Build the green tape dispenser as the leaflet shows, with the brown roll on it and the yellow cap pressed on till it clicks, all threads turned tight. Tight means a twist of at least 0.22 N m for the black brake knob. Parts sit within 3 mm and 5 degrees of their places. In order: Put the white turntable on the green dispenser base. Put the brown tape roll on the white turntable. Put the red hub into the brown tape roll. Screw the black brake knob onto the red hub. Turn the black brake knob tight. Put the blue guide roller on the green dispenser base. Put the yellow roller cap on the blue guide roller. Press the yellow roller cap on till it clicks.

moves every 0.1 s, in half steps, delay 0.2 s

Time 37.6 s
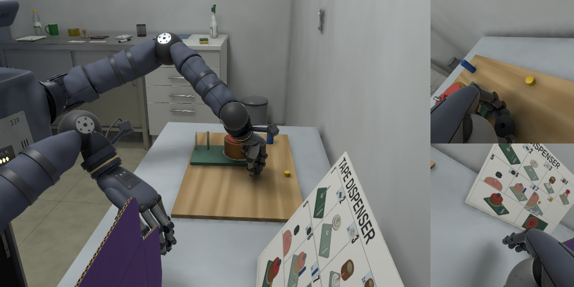C523 R465607397500600500590500457096t515488623i521606624m504606625r487607622l472604602e395586348 L527623500500600500448500415027t515475624i524433625m507431625r490460561l479460555e463542532

L482424567r500499497l500499498
L479432579
L479444588501502501500e454500584
L477458589m499509497r500499498l500499498
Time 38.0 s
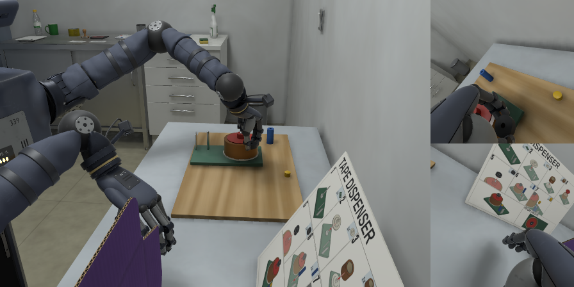C523 R465607397500600500590500457096t515488623i521606624m504606625r487607622l472604602e395586348 L524606513501600500448500415028t515475624i523432625m507431625r490460558l478460553e455536546

L478472586
L483496563
L491518535i499509497r500498499
L496518514
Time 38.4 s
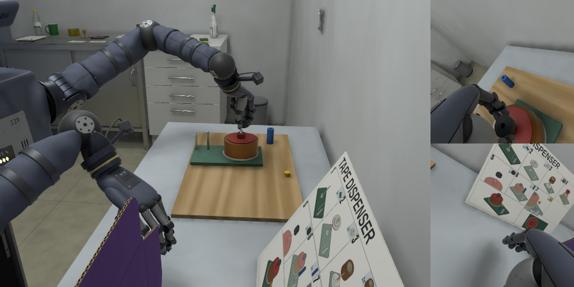C523 R465607397500600500590500457096t515488623i521606624m504606625r487607622l472604602e395586348 L519600531500600500447500415028t515475624i523432625m506432625r490459556l478459551e446539562

hold
L500498500
hold
hold
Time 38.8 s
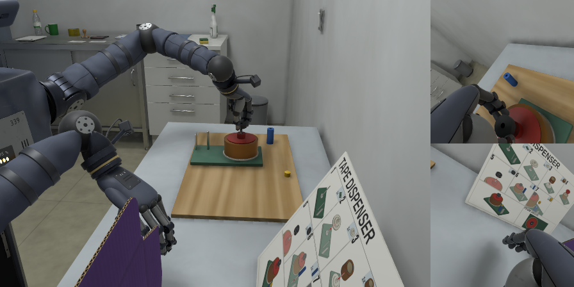C523 R465607397500600500590500457096t515488623i521606624m504606625r487607622l472604602e395586348 L519603532500600500447500415027t515475624i523432625m506432625r490457556l478459551e445541563

hold
L500502500
L501504499
L501508499
L500510500
L500512500
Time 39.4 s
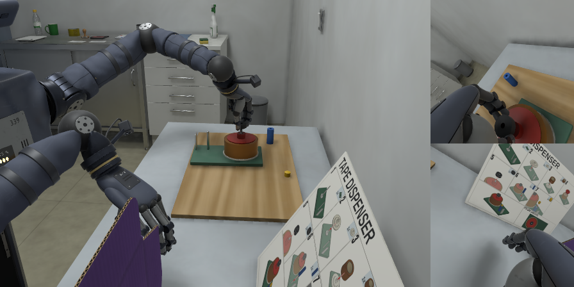C523 R465607397500600500590500457096t515488623i521606624m504606625r487607622l472604602e395586348 L519603532500600500447500415027t515475624i523432625m506432625r490457556l478459551e445541563

L500512500
L499510499
L499510499
L500510500
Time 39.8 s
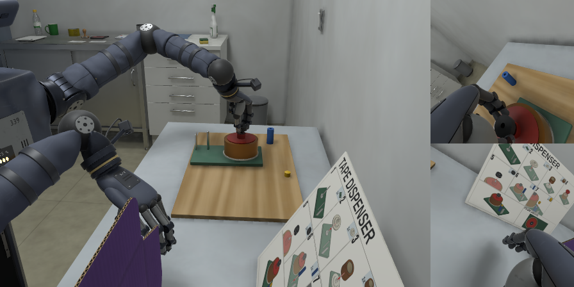C523 R465607397500600500590500457096t515488623i521606624m504606625r487607622l472604602e395586348 L519606532500600500447500415028t515475624i523432625m506431625r490457556l478459551e446541563

L500500500t501482495
hold
hold
hold
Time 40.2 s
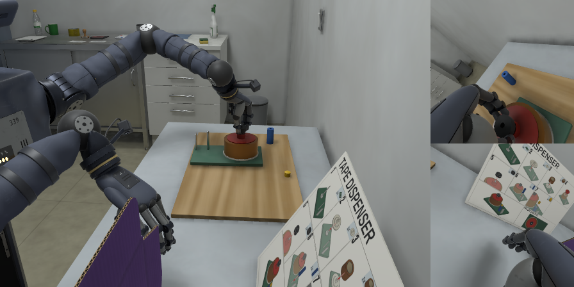C523 R465607397500600500590500457096t515488623i521606624m504606625r487607622l472604602e395586348 L519606532500600500447500415027t515474624i523432625m506431625r490457556l478459551e446541563

hold
hold
L500500500500544500500
L500500500499590501500
L500500500497608500500
